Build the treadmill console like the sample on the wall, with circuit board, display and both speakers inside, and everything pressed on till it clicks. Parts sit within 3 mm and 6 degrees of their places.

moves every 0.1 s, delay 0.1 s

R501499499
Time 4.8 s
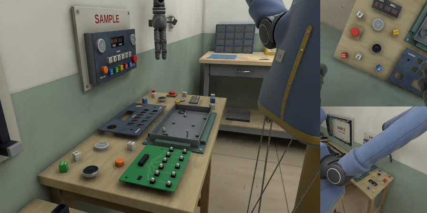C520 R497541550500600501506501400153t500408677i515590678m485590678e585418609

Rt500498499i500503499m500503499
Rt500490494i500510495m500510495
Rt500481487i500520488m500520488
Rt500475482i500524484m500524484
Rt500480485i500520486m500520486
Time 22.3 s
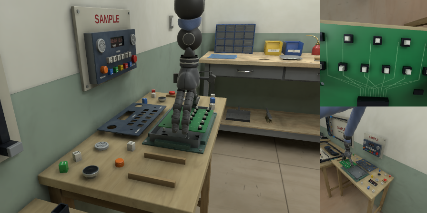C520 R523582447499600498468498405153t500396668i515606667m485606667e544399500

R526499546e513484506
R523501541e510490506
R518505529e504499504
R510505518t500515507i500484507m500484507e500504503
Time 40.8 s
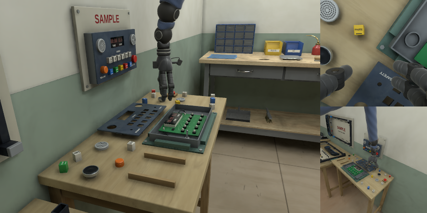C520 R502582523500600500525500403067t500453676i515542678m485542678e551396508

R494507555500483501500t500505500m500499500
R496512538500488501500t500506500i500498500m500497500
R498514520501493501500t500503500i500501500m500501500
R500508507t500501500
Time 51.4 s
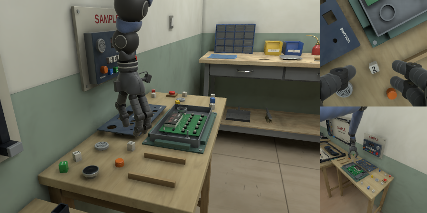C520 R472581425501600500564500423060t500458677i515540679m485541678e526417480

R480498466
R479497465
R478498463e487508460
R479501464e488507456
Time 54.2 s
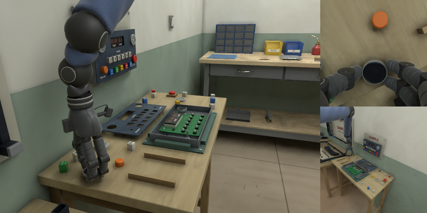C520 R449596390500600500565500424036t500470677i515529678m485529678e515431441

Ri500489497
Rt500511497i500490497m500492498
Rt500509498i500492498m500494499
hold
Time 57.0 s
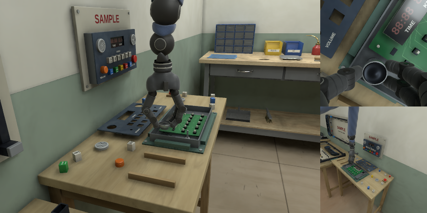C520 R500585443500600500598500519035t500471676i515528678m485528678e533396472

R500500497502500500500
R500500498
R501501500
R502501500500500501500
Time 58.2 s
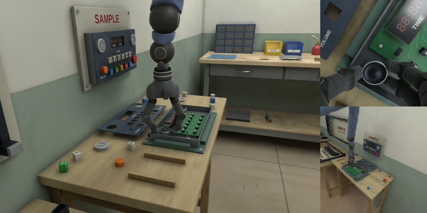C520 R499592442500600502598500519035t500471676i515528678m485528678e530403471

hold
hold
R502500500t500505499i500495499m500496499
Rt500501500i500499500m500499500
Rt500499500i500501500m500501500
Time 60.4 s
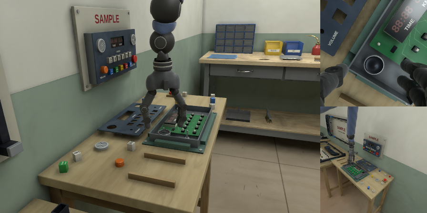C520 R499584442500600502598500519106t500435682i515565683m485562683e533395470

Rt500486495
Rt500493497
Rt500496498
R499497503500501500500t500508500i500492500m500492500
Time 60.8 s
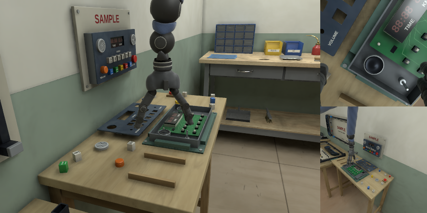C520 R500584442500600502598500519153t500408677i515590679m485590678e533395470

R496494509500503500500t500513501i500488500m500488500
R491493519500507500500t500512500m500489500
R486495530499511500500t500509499i500491499m500490499
R482497538499514500500t500507499i500490499m500490499e502507517
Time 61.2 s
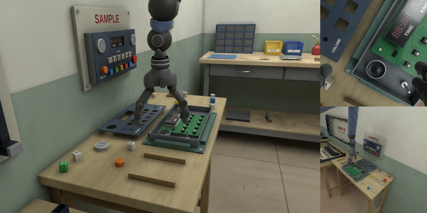C520 R496582448500600502599500511136t500420677i515578679m485578679e535394475

R479498542500515500500t500506500m500496500
R478499542500515500500t500506500i500496500m500496500
R478499543500516501500t500497500m500497500
R479501542500515501500t500502502i500495501m500492501
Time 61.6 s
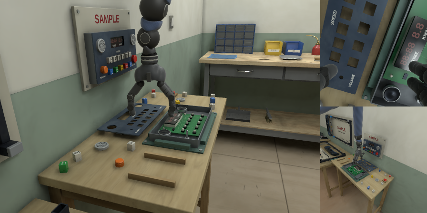C520 R486582467501600500599499488120t500428677i515570678m485571678e537397483

R480505540500514500500t500502500i500499500m500499500
R485509531500511500500t500505500i500497500m500497500
R491512519500507501500t500510500i500494500m500494500
R497509509501503501500t500501500i500499500m500500499e493517503
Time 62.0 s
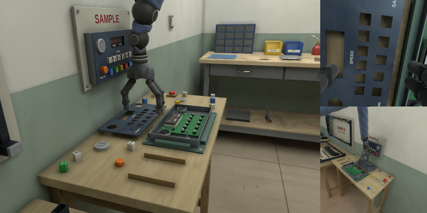C520 R478584481501600500595499470116t500429677i515567679m485567678e537401489

R500503503t500499500i500503500m500504500e494511499
Rt500496499e496507500
Rt500498499m500503500
hold
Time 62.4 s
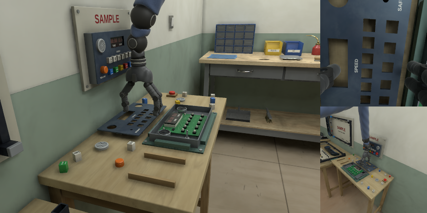C520 R477587484500600500595500468116t500430677i515568679m485568678e536404489

R502503500
R502509500
R502514500
R502515500
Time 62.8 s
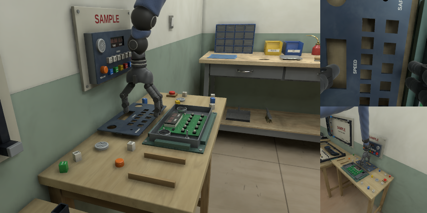C520 R477590484500600500595500468116t500430677i515569678m485568678e534408490

R502511500
hold
R502499499
hold
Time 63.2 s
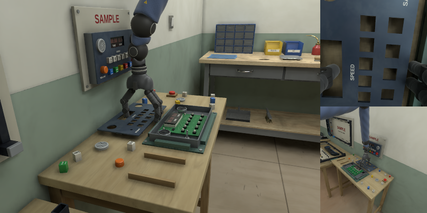C520 R477595484500600500595500468116t500430677i515568679m485568678e533410491

hold
Rt500507500i500493499m500492500
Ri500490499m500489500
Rt500508500i500490500
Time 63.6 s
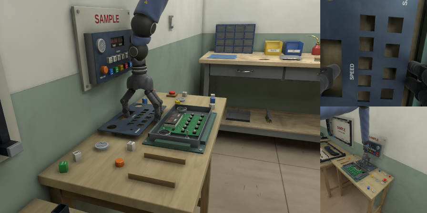C520 R477595484500600500595500468107t500434677i515563678m485563678e533410491

Rt500503500i500498500m500498500
Rt500514501i500492501m500492501
Rt500525500i500485501m500484501
Rt500528499i500481500m500481500
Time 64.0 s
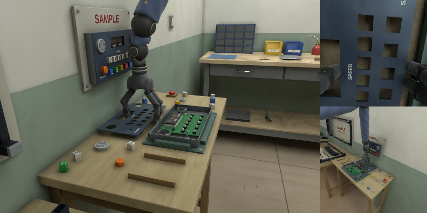C520 R477595484500600500595500468105t500435677i515562678m485562678e533410491

Rt500529498i500478499m500478499
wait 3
R502488500
R506477499
R517469497
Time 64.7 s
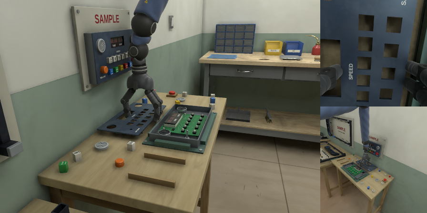C520 R478592484500600500595500468104t500436677i515562678m485562678e535406490

R531467495e513471494
R542475493e513474495
R548486491e510483498
R550495491e506490500
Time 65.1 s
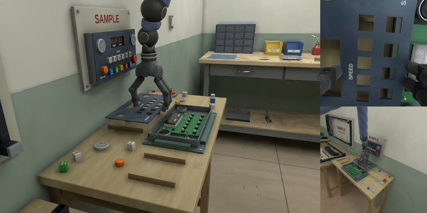C520 R490581481499600500595501468104t500436677i515562678m485562678e541395488

R548500491e504495502
R537503493e501502503
R525505495e497507502
R513503498
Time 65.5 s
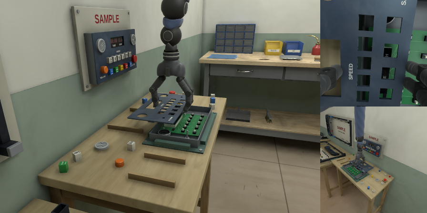C520 R509581477499600501595501468104t500436677i515562678m485562678e544390488

R505500500
hold
hold
hold
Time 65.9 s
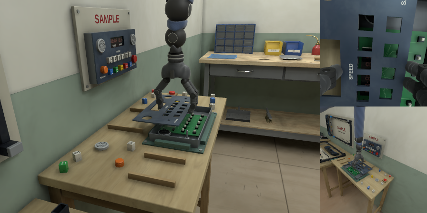C520 R512583477500600500595500468104t500436677i515562678m485562678e543390488

R507498496
R514499492
R519499488
R522499486499500500500
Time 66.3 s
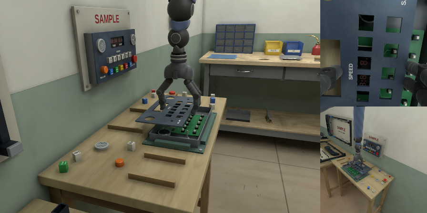C520 R517583473500600500595500468104t500436677i515562678m485562678e544390488

R523499485
R523500486
R518502490
R512503493
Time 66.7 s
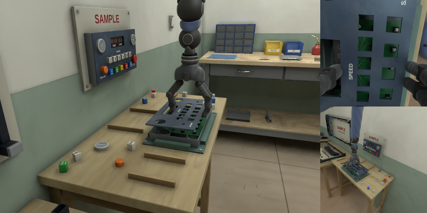C520 R526584468500600500595500468104t500436677i515562678m485562678e543391489

R506503497e495508500
R502504499e494508499
R501505500
R501505500
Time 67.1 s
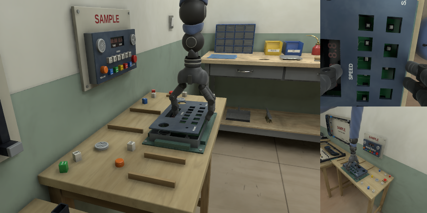C520 R527587467500600500595500468104t500436677i515562678m485562678e542393488

hold
R502499501
hold
hold
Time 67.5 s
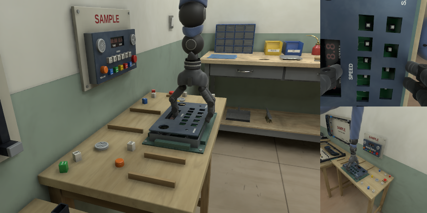C520 R527588467500600500595500468104t500436677i515562678m485562678e541394489

R501500500t500521499i500484500m500484500
Rt500507500i500495500m500494500
R501499500t500499500i500501500m500501500
Rt500498500i500502500m500502500
Rt500497500i500503500m500503500
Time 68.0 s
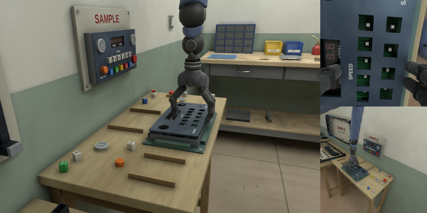C520 R527588467500600500595500468107t500434676i515563678m485563678e541395489

R502497500t500496500i500504500m500504500
R502492500t500494500i500506500m500506500
R500486501t500496500i500504500
R490486504t500499500
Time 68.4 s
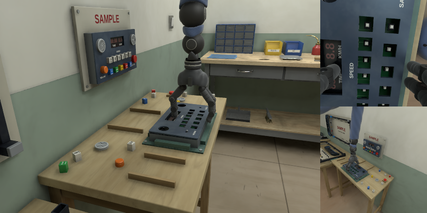C520 R527586467500600500595500468117t500429677i515568678m485568678e542392488

R482491506m500501500
R484499506
R490506504
R497510502
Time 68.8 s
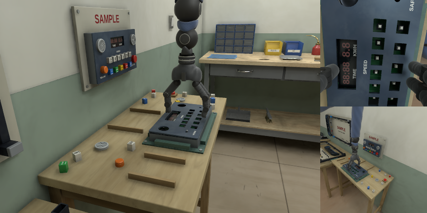C520 R520584469500600499595500468118t500429677i515569678m485570678e542392488

R500509501
R502511500
R502514500
hold
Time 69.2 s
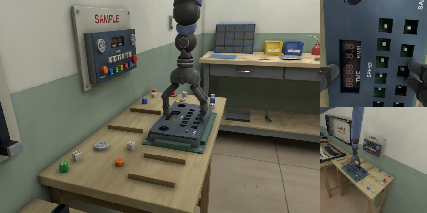C520 R520587469499600500595501468119t500429676i515570677m485570678e541395489

R501510501
hold
Rt500499501i500499501m500499501
R502509500t500504501i500494501m500494501
R502500501t500512501i500486501m500487501
R502490503e503492496
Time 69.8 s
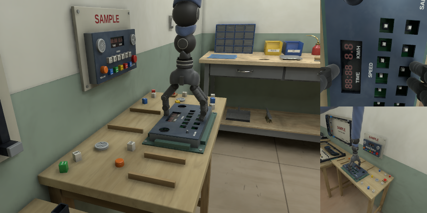C520 R520587469499600500595501468118t500430676i515570678m485570678e541395489

R503480517i500487500m500488500
R505475532500500500500i500488500m500505500
R505481542t500502500i500488499
R504491547t500504500i500488494
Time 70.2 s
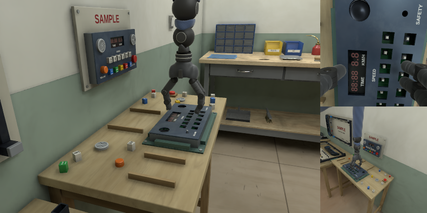C520 R520580479500600500595500468093t500441677i515552678m485560679e547385489

R503498550t500508500i500488488
R503501550t500509500i500488484
R502500549t500510496i500496492
R504499549t500511489i500496493
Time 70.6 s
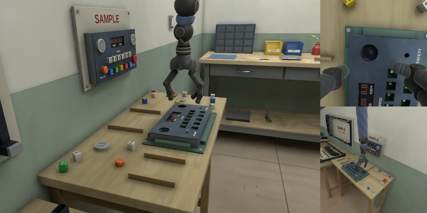C520 R521579501500600500595500468079t500449677i515536664m485565678e549386493

R504498550t500512485e498510509
R504499550t500512488i500498498m500497500e497512509
R504499549t500513498i500494497m500488500
R503500549t500498501i500500499m500494500
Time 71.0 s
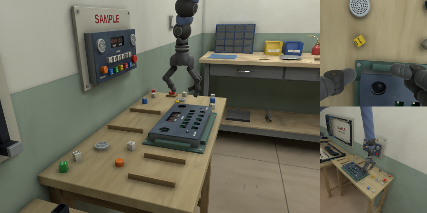C520 R522579523500600500595500468063t500464662i515534661m485564678e550388497

R503504548500501500500t500495501i500501500m500489500
R504511547t500494498m500489500
R503523539t500499497m500489499
R502533528t500501496m500488492
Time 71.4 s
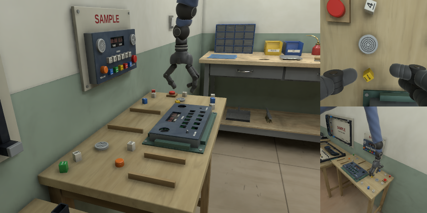C520 R523583544501600499594499467058t500462663i515534660m485551678e548397504

R501531515501500501500m500488486
R502523505m500488484
R502511499t500501499m500496493
R501502499m500499497
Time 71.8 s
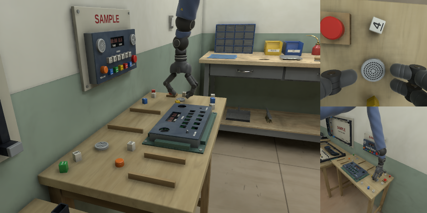C520 R524595550501600499594499467049t500463660i515534660m485537666e545407508

Rt500505503i500495498m500497501
Rt500498503i500501500m500499497
Rt500500501i500499500m500499499
Rt500505497i500496499m500496498
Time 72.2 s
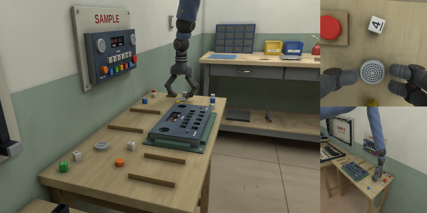C520 R524595550500600500594500467046t500465662i515532660m485533662e545408508

R500499499t500500497i500501500m500500498
R500499499
Rm500502499
hold
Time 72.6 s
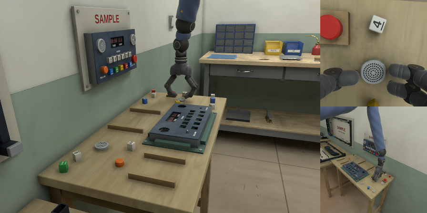C520 R523596550500600500594500467045t500465659i515533660m485533660e545408508

hold
R500502499
R499506499
R500507499
R501505499
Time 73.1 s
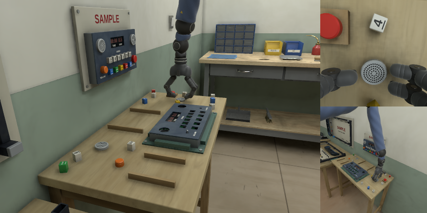C520 R523598550500600500594500467047t500464659i515533660m485534660e544410508

R501502499
hold
hold
hold
hold
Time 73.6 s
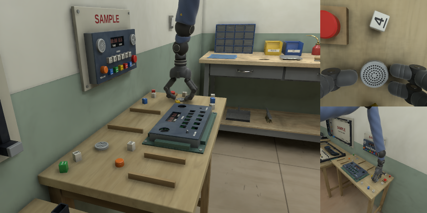C520 R523599550500600500594500467047t500464659i515533660m485534660e544411509

Rt500504500i500495500m500495500
hold
Rm500495500
Rt500506500i500495500m500495500
Ri500496500m500495500
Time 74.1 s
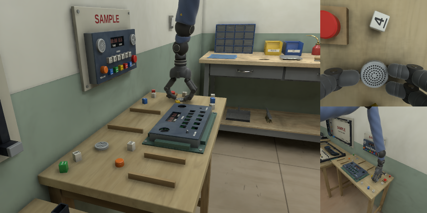C520 R523599550500600500594500467038t500468659i515529660m485529660e544411509

Ri500496500m500495500
Rt500502499i500498499m500498499
Rt500509495i500492496m500492496
Rt500515492i500487494m500487494
R501499500t500518491i500485493m500485493
Rt500519491i500484493m500484493
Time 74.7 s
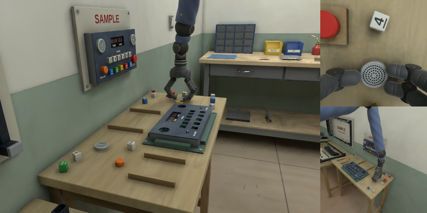C520 R523599550500600500594500467035t500470659i515528660m485527660e544411509

hold
hold
R501490499
R501480496
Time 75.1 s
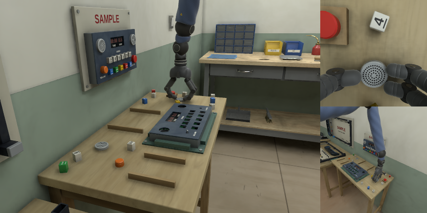C520 R523598550500600500594500467035t500470659i515528660m485527660e544409508

R500470486
R500466473
R499473458
R498485447
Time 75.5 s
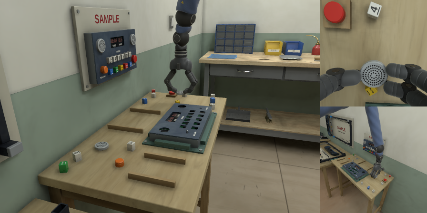C520 R523586541499600500594501467035t500470660i515527660m485527660e547399504

R497494444
R496497443
R497499446
R499500451
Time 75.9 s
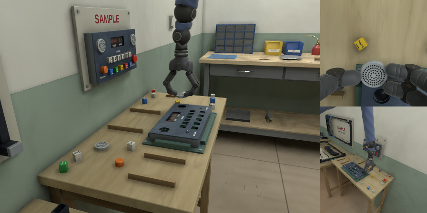C520 R521584516500600500594500467035t500470660i515527660m485527660e548392499

R500503463
R500505478e491510497
R500503490e493509498
R501500497499499500500e497506502
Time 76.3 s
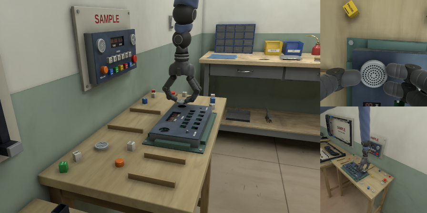C520 R520586502500600500594500467035t500470660i515527660m485527660e546392496

hold
hold
hold
hold
hold
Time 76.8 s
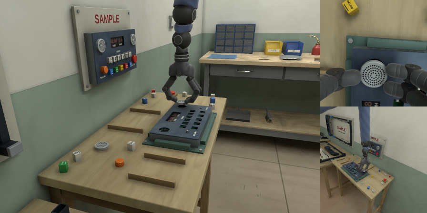C520 R520586501500600500595500468035t500470660i515527660m485527660e546392496

R502498501
hold
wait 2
R502503500501500501500
R502507500501500502500
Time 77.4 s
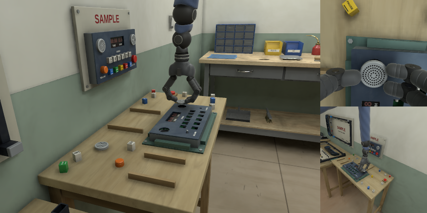C520 R520586502500600500595500468035t500470660i515527660m485526660e546393496

R502507500
R502506500
R501506501
R501508500
